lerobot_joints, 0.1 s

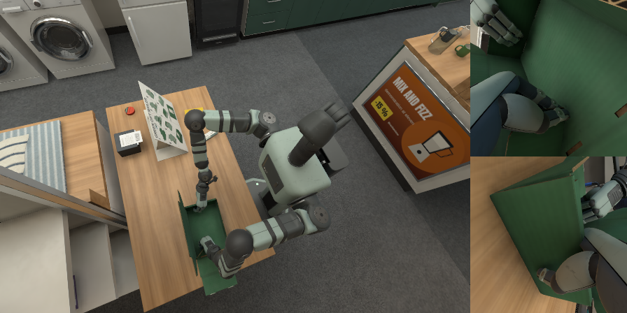R joints 103 19 22 113 -17 25 -116, 447 -60 28, 44 -3 -90, 10 100 1, 4, tips 10 37 102, 17 53 103, 4 53 104, -10 54 102. L joints 107 -5 -17 101 -50 13 -94, 474 144 18, 33 9 -94, -7 99 7, 0, tips 21 -31 105, 18 -40 105, 3 -36 100, -10 -38 100. Torso joints 773. Base. Camera 452 197 1197, -23 -35 -91, -93 36 9
{"right_j1.pos": 103.1, "right_j2.pos": 19.3, "right_j3.pos": 22.5, "right_j4.pos": 113.1, "right_j5.pos": -17.5, "right_j6.pos": 24.5, "right_j7.pos": -115.9, "right_grip.pos": 5, "right_thumb_x.pos": 9.5, "right_thumb_y.pos": 36.7, "right_thumb_z.pos": 101.6, "right_index_x.pos": 16.7, "right_index_y.pos": 52.6, "right_index_z.pos": 103.5, "right_middle_x.pos": 3.8, "right_middle_y.pos": 53.4, "right_middle_z.pos": 104.1, "right_ring_x.pos": -10.3, "right_ring_y.pos": 54.2, "right_ring_z.pos": 102.5, "left_j1.pos": 106.8, "left_j2.pos": -4.7, "left_j3.pos": -17.0, "left_j4.pos": 101.1, "left_j5.pos": -49.9, "left_j6.pos": 13.5, "left_j7.pos": -93.7, "left_grip.pos": 0, "left_thumb_x.pos": 20.6, "left_thumb_y.pos": -31.4, "left_thumb_z.pos": 104.9, "left_index_x.pos": 17.6, "left_index_y.pos": -39.8, "left_index_z.pos": 104.7, "left_middle_x.pos": 3.5, "left_middle_y.pos": -35.7, "left_middle_z.pos": 100.3, "left_ring_x.pos": -10.2, "left_ring_y.pos": -38.1, "left_ring_z.pos": 100.0, "t1.pos": 772.5, "forward.pos": 0.0, "left.pos": 0.0, "turn_left.pos": 0.0}

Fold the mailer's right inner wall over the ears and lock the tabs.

{"right_j1.pos": 102.9, "right_j2.pos": 21.6, "right_j3.pos": 20.1, "right_j4.pos": 111.2, "right_j5.pos": -20.0, "right_j6.pos": 20.2, "right_j7.pos": -119.0, "right_grip.pos": 0, "right_thumb_x.pos": 15.8, "right_thumb_y.pos": 59.7, "right_thumb_z.pos": 88.8, "right_index_x.pos": 16.5, "right_index_y.pos": 40.1, "right_index_z.pos": 99.1, "right_middle_x.pos": 4.0, "right_middle_y.pos": 45.3, "right_middle_z.pos": 101.1, "right_ring_x.pos": -9.6, "right_ring_y.pos": 49.2, "right_ring_z.pos": 100.6, "left_j1.pos": 107.2, "left_j2.pos": -4.6, "left_j3.pos": -17.1, "left_j4.pos": 101.9, "left_j5.pos": -49.5, "left_j6.pos": 13.4, "left_j7.pos": -92.6, "left_grip.pos": 0, "left_thumb_x.pos": 14.4, "left_thumb_y.pos": -61.2, "left_thumb_z.pos": 89.8, "left_index_x.pos": 13.5, "left_index_y.pos": -14.5, "left_index_z.pos": 87.6, "left_middle_x.pos": 3.7, "left_middle_y.pos": -35.1, "left_middle_z.pos": 100.0, "left_ring_x.pos": -10.2, "left_ring_y.pos": -37.9, "left_ring_z.pos": 99.9, "t1.pos": 772.3, "forward.pos": 0.1, "left.pos": 0.0, "turn_left.pos": 0.0}
